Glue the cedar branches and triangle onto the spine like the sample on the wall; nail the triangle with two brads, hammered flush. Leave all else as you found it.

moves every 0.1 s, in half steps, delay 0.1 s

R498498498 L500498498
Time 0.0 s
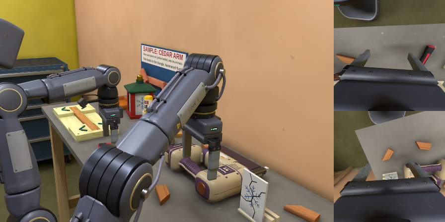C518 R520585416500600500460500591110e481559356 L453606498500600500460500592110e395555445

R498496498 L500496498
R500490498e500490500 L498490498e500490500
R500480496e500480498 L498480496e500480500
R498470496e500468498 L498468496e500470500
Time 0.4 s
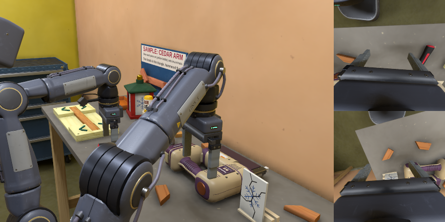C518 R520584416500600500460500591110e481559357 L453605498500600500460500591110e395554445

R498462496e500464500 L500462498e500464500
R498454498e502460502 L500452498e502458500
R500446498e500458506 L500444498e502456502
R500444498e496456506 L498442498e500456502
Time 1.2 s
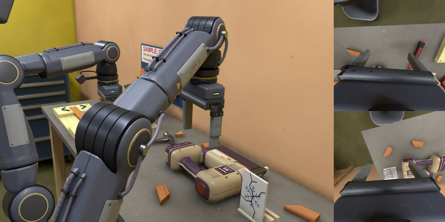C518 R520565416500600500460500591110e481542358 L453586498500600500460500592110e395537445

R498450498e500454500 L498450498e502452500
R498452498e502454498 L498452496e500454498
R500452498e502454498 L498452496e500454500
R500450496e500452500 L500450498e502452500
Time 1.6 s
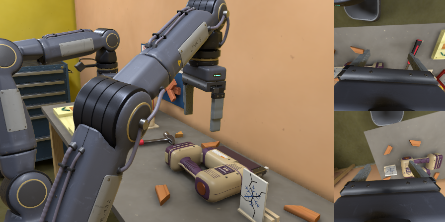C518 R520555416500600500460500591110e481532358 L453576498500600500460500592110e395528445

R498452496e500454500 L500450498e502454500
R498452498e500454500 L498450498e502454500
R498450498e502454500 L498450496e500454500
R500450496e498454500 L498450496e500454500
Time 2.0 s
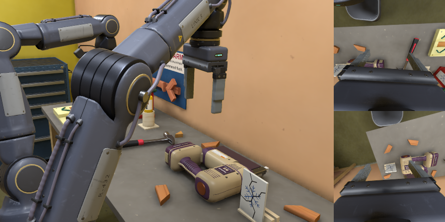C518 R520545416500600500460500591110e481522357 L453566498500600500460500592110e395518445

R500452496e500454500 L500452496e500454500
R498450498e500454500 L498450498e502454500
R498454498e502454498 L498454498e502454500
R498452496e500454500 L498452498e502454500
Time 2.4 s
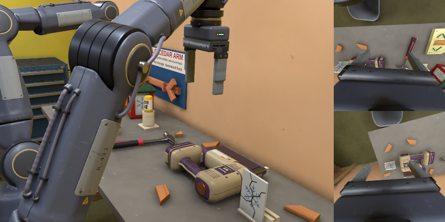C518 R520535416500600500460500591110e481512358 L453556498500600500460500592110e395508445

R500452496e502454498 L500452496e500454500
R498450496e500454500 L500450496e500454500
R498454496e502456498 L498454496e500454500
R498460498e502456496 L498460498e500456500
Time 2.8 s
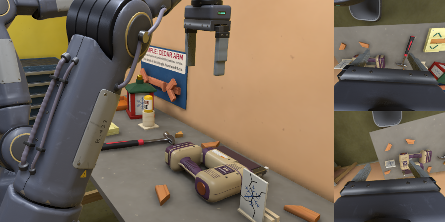C518 R520526416500600500460500592110e481502357 L453546498500600500460500592110e395498445

R500470498e502458494 L498468498e500460500
R500480496e500472496 L500480496e500474500
Re500488498 L500488496
hold
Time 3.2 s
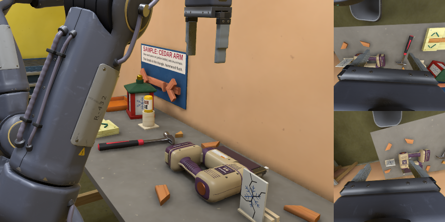C518 R520520416500600500460500592110e481494356 L453541498500600500460500592110e395490445

L498496498
hold
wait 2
B500503500
B501509501
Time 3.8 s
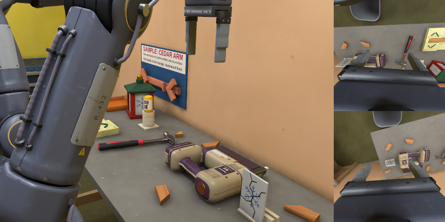C518 R520520416500600500460500591110e481494356 L453541498500600500460500592110e395490445

B501517502
B502525503
B502532504
B503539505
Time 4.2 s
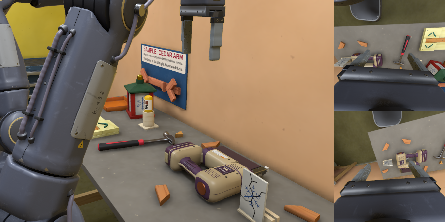C518 R517520423500600500459500591110e479494362 L449541505500600500459500591110e392490451

B503545506
B503551506
B503558507
B504563508
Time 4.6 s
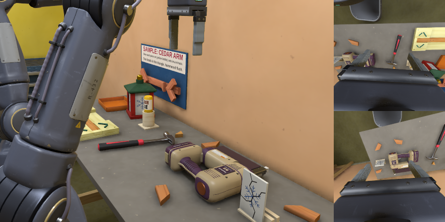C518 R510520443500600500458500591110e473494380 L441541523500600500458500591110e385490467

R496498502 B505567508
B505571508
B504572509
B504575510
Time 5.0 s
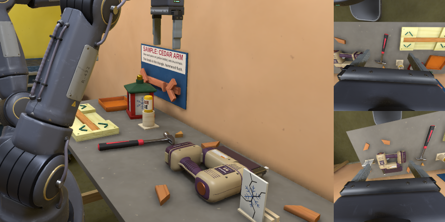C518 R498520472500600500455500590110e463494407 L427541551500600500455500590110e374490492

B505575509
B505576509
B505576509
B505574509
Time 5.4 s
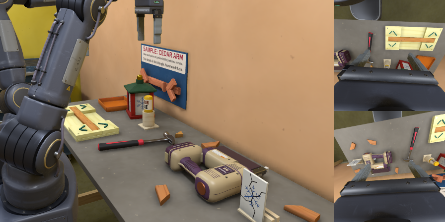C518 R484520504500600500453500588110e451494438 L411541580500600500453500588110e359490520

B505572509
B504569509
B504564508
B504559507
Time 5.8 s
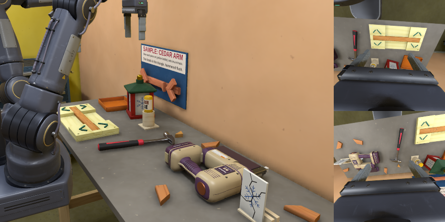C518 R471520533500600500451500587110e439494466 L395541608500600500451500587110e345490546

B504555506
B503550506
B502544506
B502536505
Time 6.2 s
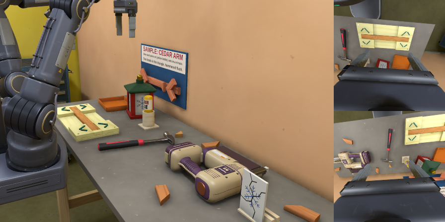C518 R460520555500600500449500586110e429494488 L384541628500600500449500586110e333490567

B502528503
B502521502
B501513502
hold
